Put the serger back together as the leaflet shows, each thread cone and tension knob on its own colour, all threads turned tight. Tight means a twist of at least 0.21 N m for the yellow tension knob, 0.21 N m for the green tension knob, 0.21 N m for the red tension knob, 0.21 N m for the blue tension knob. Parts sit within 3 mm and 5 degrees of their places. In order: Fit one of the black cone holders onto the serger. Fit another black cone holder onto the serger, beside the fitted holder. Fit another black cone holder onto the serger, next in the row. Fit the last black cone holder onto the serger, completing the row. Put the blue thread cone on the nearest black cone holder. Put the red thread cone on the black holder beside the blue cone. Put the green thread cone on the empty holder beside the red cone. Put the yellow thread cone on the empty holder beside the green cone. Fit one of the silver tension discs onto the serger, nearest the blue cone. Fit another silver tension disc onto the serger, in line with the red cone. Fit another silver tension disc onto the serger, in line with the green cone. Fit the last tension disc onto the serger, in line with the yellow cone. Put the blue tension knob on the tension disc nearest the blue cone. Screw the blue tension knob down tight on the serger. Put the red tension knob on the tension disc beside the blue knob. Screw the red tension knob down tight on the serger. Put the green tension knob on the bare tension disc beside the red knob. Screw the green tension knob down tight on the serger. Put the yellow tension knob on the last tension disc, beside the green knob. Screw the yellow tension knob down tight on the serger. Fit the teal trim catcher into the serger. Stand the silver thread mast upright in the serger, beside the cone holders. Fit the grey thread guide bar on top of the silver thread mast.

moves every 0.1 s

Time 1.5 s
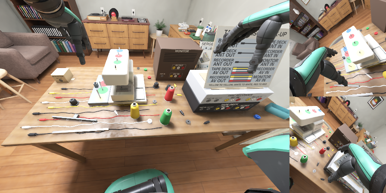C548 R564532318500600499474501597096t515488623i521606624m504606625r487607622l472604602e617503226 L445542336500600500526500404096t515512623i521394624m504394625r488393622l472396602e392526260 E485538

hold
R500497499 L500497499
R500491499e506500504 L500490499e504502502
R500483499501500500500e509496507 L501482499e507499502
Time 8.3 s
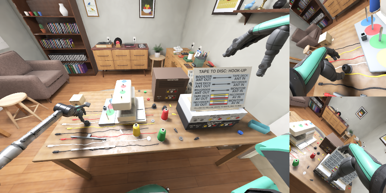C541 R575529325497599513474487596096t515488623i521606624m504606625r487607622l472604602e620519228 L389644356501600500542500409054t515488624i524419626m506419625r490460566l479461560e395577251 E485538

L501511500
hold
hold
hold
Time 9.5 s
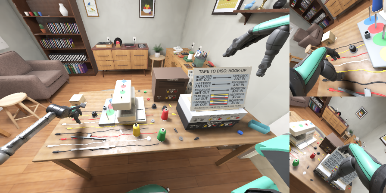C541 R575529325496599513474487596096t515488623i521606624m504606625r487607622l472604602e620519228 L385639351500600501543501410054t515488624i524419626m506419625r490460566l479461560e391576246 E485538

L492486489
L496493495
hold
L500500500
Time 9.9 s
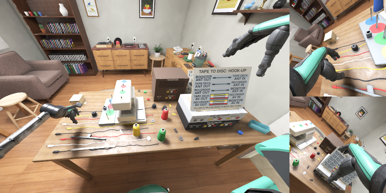C541 R575529325497599513474487596096t515488623i521606624m504606625r487607622l472604602e620519228 L383636349500600500543500410054t515488624i524419626m506419625r490460566l479461560e388575243 E485538

hold
B501500499
B506501491
B515504478
B525506464
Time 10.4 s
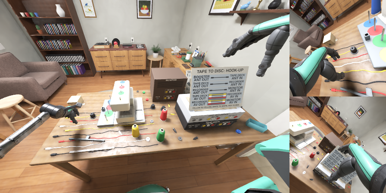C541 R575529325496599513474486596096t515488623i521606624m504606625r487607622l472604602e619519229 L383635349500600501543501410054t515488624i524419626m506419625r490460566l479461560e387575244 E485538

B531507455
B533507453
B529506458
B521504470
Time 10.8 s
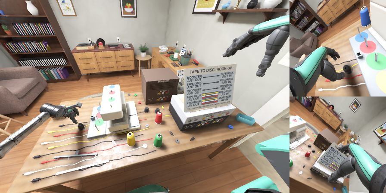C541 R575529325497599513474487596096t515488623i521606624m504606625r487607622l472604602e621519226 L384637348501600500543500410054t515488624i524419626m506419625r490460566l479461560e389575242 E485538

B510502485
hold
hold
hold
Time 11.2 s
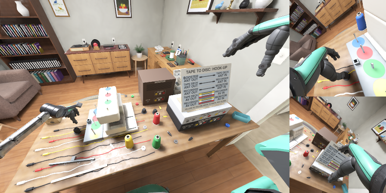C541 R575529325496599513474487596096t515488623i521606624m504606625r487607622l472604602e619519228 L383636349500600500543500410054t515488624i524419626m506419625r490460566l479461560e388575243 E485538

hold
hold
hold
hold
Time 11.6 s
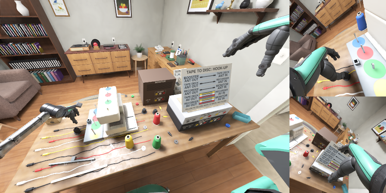C541 R575529325497599513474487596096t515488623i521606624m504606625r487607622l472604602e620519227 L383636349500600500543500410054t515488624i524419626m506419625r490460566l479461560e388575242 E485538

R501499498
hold
hold
L497505497
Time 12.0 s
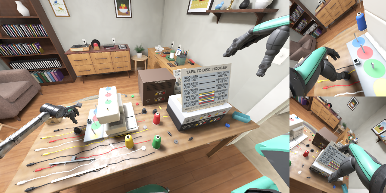C541 R575529325497599513474487596096t515488623i521606624m504606625r487607622l472604602e620519228 L383636349500600500543500410054t515488624i524419626m506419625r490460566l479461560e388575243 E485538

L494511492
L490517486
L488520484500499500500
L489519485
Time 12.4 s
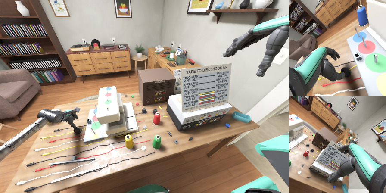C541 R575529325496599513474487596096t515488623i521606624m504606625r487607622l472604602e620519228 L380643344500600500543500410054t515488624i524419626m506419625r490460566l479461560e387576239 E485538

L492514490
L496507495
hold
hold
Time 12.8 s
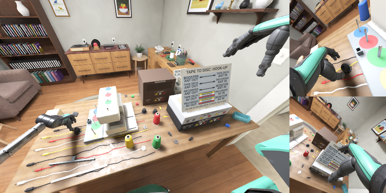C541 R575529325497599513474487596096t515488623i521606624m504606625r487607622l472604602e620519228 L378646341501600500544500410054t515488624i524419626m506419625r490460566l479461560e387577237 E485538

L500505500
L501511501
L501518501
L501521501t500497500i500502500m500503500
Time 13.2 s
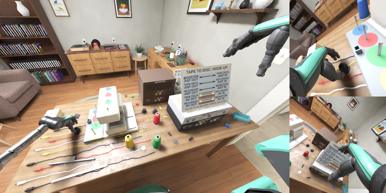C541 R575529325497599513474487596096t515488623i521606624m504606625r487607622l472604602e620519228 L378652342501600500544500410054t515488624i524419626m506419625r490460566l479461560e388578238 E485538

L501521500t501493500i500503500l500500499
L501517501t500498500i500502500l501500500
L500511500t500493499i500504499m500504499l500500499
L500506500t500502500i500500499m501500500r500500501l500500501
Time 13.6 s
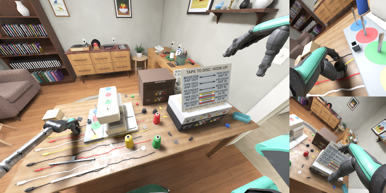C541 R575529325497599513474487596096t515488623i521606624m504606625r487607622l472604602e620519228 L378658342501600500544500410046t515483624i524422625m506422625r490460566l479461559e391581240 E485538

Lt500502500i500499500
hold
Lm500499500
hold
L500500500t500497500i500503500m500503500l500500499
Lt500495500i500505500m500505500
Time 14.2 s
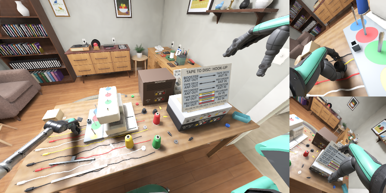C541 R575529325497599513474487596096t515488623i521606624m504606625r487607622l472604602e620519228 L378659342500600500544500410046t515483624i524423625m507423625r490460566l478461560e392581240 E485538

Li500505500m500505500
Lt500496500i500505500m500505500
Lt500496500i500505500m500505500
Li500505500m500505500
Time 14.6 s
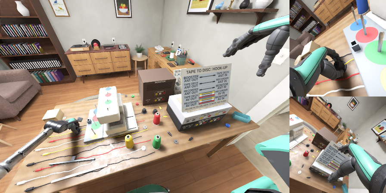C541 R575529325497599513474487596096t515488623i521606624m504606625r487607622l472604602e620519228 L378659342500600500544500410034t515478624i524429625m507430625r490460566l478461559e392581240 E485538

Lt500496500i500505500m500505500
Lt500496500i500505500m500505500
Lt500501500i500505500m499500500
Li500505500
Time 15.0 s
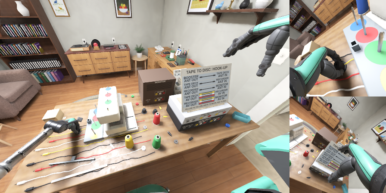C541 R575529325497599513474487596096t515488623i521606624m504606625r487607622l472604602e620519228 L378659342500600500544500410030t515478625i524435626m506432626r490460566l478461559e392581240 E485538

Lt500495499i500501499m500503499
Lt501487498i499502499m500506498r500499498l501500499
Lt501486498i499502499r500500497l501500497
Lt501487497i499505499m500506498r500500497
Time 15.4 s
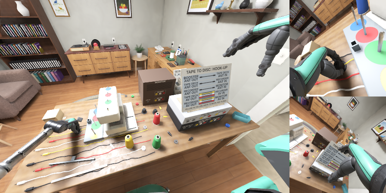C541 R575529325497599513474487596096t515488623i521606624m504606625r487607622l472604602e620519228 L378659342500600500544500410027t516475624i524434625m506433625r490460564l479461557e392581240 E485538

Li499506498m500507498r500500497l501500497
Lr500500497
Lt500487497r500500497l501499498
L500499500m500508498r500500497l500500498
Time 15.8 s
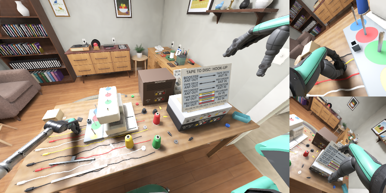C541 R575529325497599513474487596096t515488623i521606624m504606625r487607622l472604602e620519228 L378659342500600500544500410027t515476624i523435625m506433625r490460561l479460555e392581240 E485538

L500496500t501486497i499506499l500500498
L499490499m500508497r500499497l500500498
L497481495500501500500t501485497l500499498
L495472489500503500500
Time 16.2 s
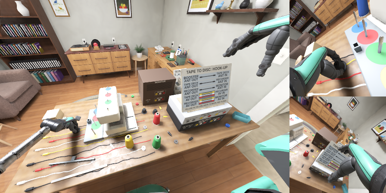C541 R575529325497599513474487596096t515488623i521606624m504606625r487607622l472604602e620519227 L377653340500600500543500410027t516476624i523435625m506433625r490459558l479460552e390580238 E485538

L491465481500505500500t501484496i499507498m499508497r500499499l500499499
L488462473500507500500t501482496i499508498m499509497l500499499e473473469
L486461468500508500500r499499499
L485462466500508499500r499499499
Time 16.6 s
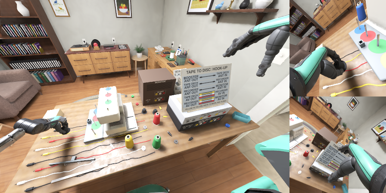C541 R575529325496599513474487596096t515488623i521606624m504606625r487607622l472604602e620519228 L373639331499600501535501406026t516475625i523435625m506433625r490458557l478459551e379570226 E485538

L484462465499509499500t501483495
L484462465499509499500
L485464467500508499500
L487467470500508499500
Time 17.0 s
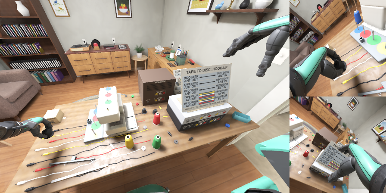C541 R575529325496599513474487596096t515488623i521606624m504606625r487607622l472604602e620519228 L366622315500600501522501403026t516475624i523435625m505433625r490458556l478459551e372554211 E485538

L490474477500506499500
L492482484500504499500
L496491492
L498497498499501500500
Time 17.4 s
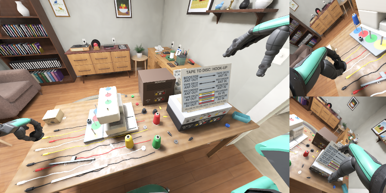C541 R575529325497599513474487596096t515488623i521606624m504606625r487607622l472604602e620519228 L364616309501600501517501402026t516475624i523435625m505433625r490458556l478459551e371544204 E485538

L500500500
hold
B500500499
B500503492
B499507480
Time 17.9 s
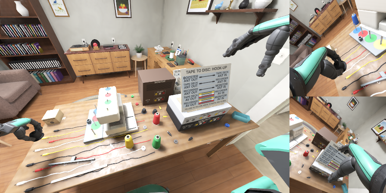C541 R575529325496599513474487596096t515488623i521606624m504606625r487607622l472604602e619519227 L363616309500600500517500401026t516475624i523435625m505433625r490458556l478459551e371544205 E485538

Lt500483496r500499499 B497512465
L498500499 B496516452
B496520441
B496523432
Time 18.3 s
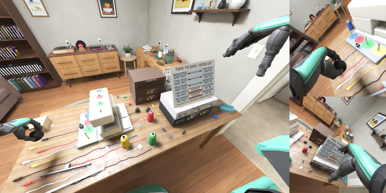C541 R575529325496599513474487596096t515488623i521606624m504606625r487607622l472604602e620519228 L363616309500600500517500401026t515475624i523435625m505433625r490457556l478459551e371544205 E485538

B496524427
B496525425
B496525426
B496523431
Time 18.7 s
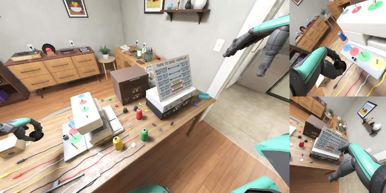C541 R575529325496599513474487596096t515488623i521606624m504606625r487607622l472604602e620519228 L363616309500600500517500401026t515475624i523435625m505433625r490457556l478459551e371544205 E485538

B497520439
B497517449
B497513462
B498508477
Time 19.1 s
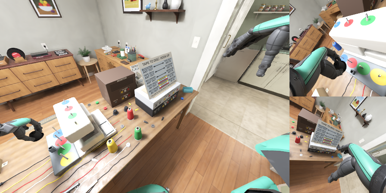C541 R575529325497599513474487596096t515488623i521606624m504606625r487607622l472604602e620519226 L364616309501600500517500401026t515475624i523435625m505433625r490457556l478459551e371544206 E485538

hold
hold
hold
hold
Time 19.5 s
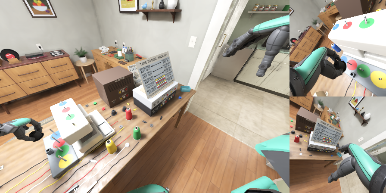C541 R575529325497599513474487596096t515488623i521606624m504606625r487607622l472604602e620519228 L363616309500600500517500401026t515475624i523435625m505433625r490457556l478459551e371544205 E485538

hold
L496503506
L492506514
L486511525
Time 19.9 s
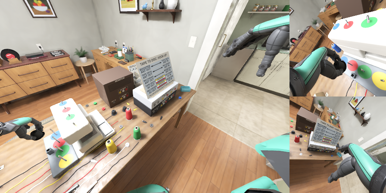C541 R575529325497599513474487596096t515488623i521606624m504606625r487607622l472604602e620519228 L362617312501600500517500401026t515475624i523435625m505433625r490457556l478459551e371547207 E485538

L482514533
L480516537
L480515536
L484512529501501500500
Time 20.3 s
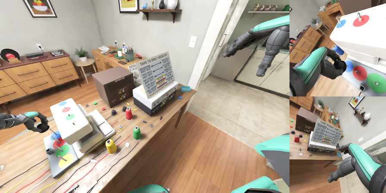C541 R575529325497599513474487596096t515488623i521606624m504606625r487607622l472604602e620519227 L354623326501600500517499401026t515475624i523435625m505433625r490457556l478459551e375561222 E485538

L490508519
L495504510
hold
hold
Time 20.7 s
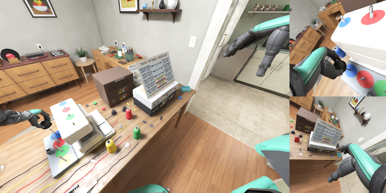C541 R575529325497599513474487596096t515488623i521606624m504606625r487607622l472604602e620519227 L351626332501600500516500401026t515475624i523435625m505433625r490457556l478459551e377564229 E485538

hold
L500502499500500501500
L500504498
L501508497500500501500m500510496
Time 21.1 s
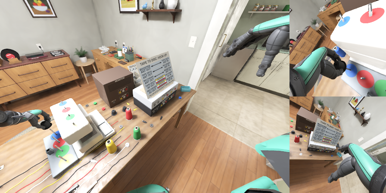C541 R575529325497599513474487596096t515488623i521606624m504606625r487607622l472604602e620519228 L351627331500600500516500401026t515475624i523435625m505433625r490457556l478459551e377565228 E485538

L501510498
L501510499
L500507500
L500504500
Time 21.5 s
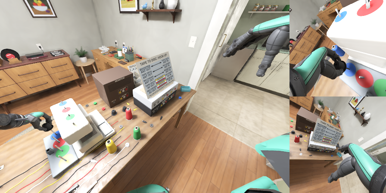C541 R575529325497599513474487596096t515488623i521606624m504606625r487607622l472604602e620519228 L351630331499600500516501401026t515475624i523435625m506433625r490457556l478459551e378566228 E485538

hold
hold
hold
L500501500
L500502500499500500500
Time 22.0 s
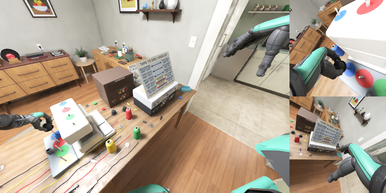C541 R575529325497599513474487596096t515488623i521606624m504606625r487607622l472604602e620519228 L351631331499600500516500401026t515476624i523435625m506433625r490457556l478459551e378566228 E485538

L501504500
L501506500
L501510500500500499500
L500513500
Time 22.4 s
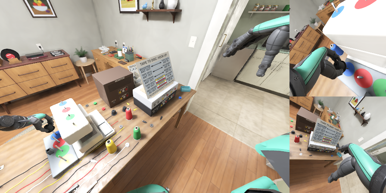C541 R575529325497599513474487596096t515488623i521606624m504606625r487607622l472604602e620519228 L352635331500600500516499401026t515476624i523435625m506433625r490457556l478459551e379567229 E485538

L500518500
L500523500
L501526500
L500525500
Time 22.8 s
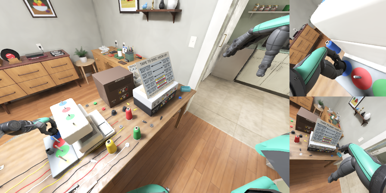C541 R575529325497599513474487596096t515488623i521606624m504606625r487607622l472604602e620519228 L352644331501600500516499401026t515475624i523435625m506433625r490457556l478459551e381571232 E485538

L500522500
L500518500
L500512500
L500506500
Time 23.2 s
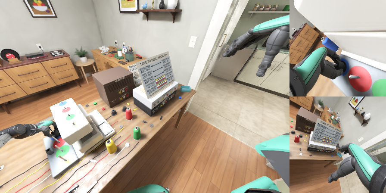C541 R575529325497599513474487596096t515488623i521606624m504606625r487607622l472604602e620519228 L352651331500600500516500401026t515476624i523435625m506433625r490457556l478459551e384574235 E485538

L500502500
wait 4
Lt500487497i500505499m500507498
Lt500496499i500502499m500503499
Lt500501500i500499500m500499500
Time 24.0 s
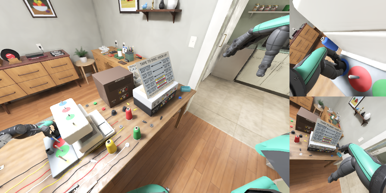C541 R575529325497599513474487596096t515488623i521606624m504606625r487607622l472604602e620519228 L351651331500600500516500401028t515477624i524435625m506433625r490457556l478459551e384574235 E485538

Lt500501500m500499500
Lt500501500i500498500m500498500
Lt500502500i500497500m500498500
Lt500505500i500492500m500494500r500501501l500501501
Lt500507500i500491500m500493500r500501502l501502503
Lt500504500r500502506l501502505
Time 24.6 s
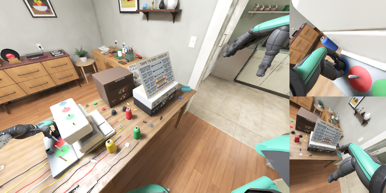C541 R575529325497599513474487596096t515488623i521606624m504606625r487607622l472604602e620519228 L351652331500600500516500401040t515482625i524427625m506426625r490458557l478460552e384574235 E485538

Lt500501500r500501504
L500499500m501499500
L500494500r500502503l500500502
L500487500r500502503
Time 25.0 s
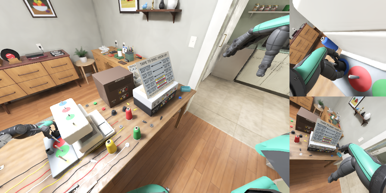C541 R575529325497599513474487596096t515488623i521606624m504606625r487607622l472604602e620519228 L352651331500600500516500401044t515483625i524424625m506424625r490460562l479461556e384574234 E485538

L500477500r500501503l500500502
L500470500l500500502e488485490
L500466499r500499501
L500467499r500499501l501500502
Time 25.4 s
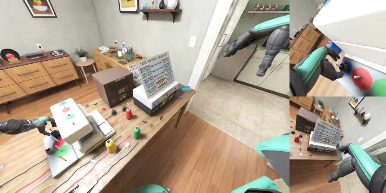C541 R575529325497599513474487596096t515488623i521606624m504606625r487607622l472604602e620519228 L352639331500600500516500401044t515483625i524424625m507424625r490461565l478461559e380569230 E485538

L499474500r500499501
L500483500
L500491500r500500501
L500496501500500500500
